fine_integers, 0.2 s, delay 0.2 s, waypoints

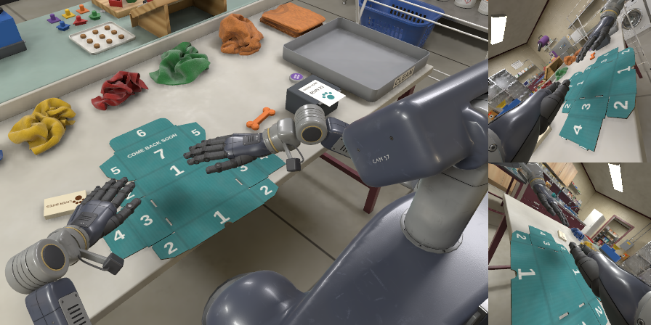R 500 -2 853, 21 30 -93, 54 76 37, 30, tips 56 104 74, 27 143 97, 5 153 102, -17 145 98, -40 121 87. L 492 275 855, 27 -27 -93, -65 66 -38, 30, tips 56 -104 74, 26 -143 97, 5 -154 102, -18 -145 97, -39 -121 88. Base. Camera -89 343 1555, 60 -40 -69, -56 -83 0
50009,-199,85315,9017,28370,5442,2980,5584,10352,7432,2659,14333,9672,473,15330,10204,-1749,14480,9764,-3969,12131,8738,49163,27500,85495,-11257,27191,-5328,2988,5569,-10366,7396,2650,-14344,9673,456,-15364,10162,-1782,-14522,9737,-3936,-12112,8763,0,0,0

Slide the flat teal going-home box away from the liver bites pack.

49873,-344,81231,8963,28341,5463,2900,5588,10350,7468,2654,14344,9660,479,15328,10209,-1763,14408,9746,-3985,12363,8402,49129,27450,81478,-11305,27183,-5378,2943,5538,-10355,7460,2638,-14296,9716,435,-15267,10255,-1785,-14466,9691,-3986,-12365,8399,3,-18,1
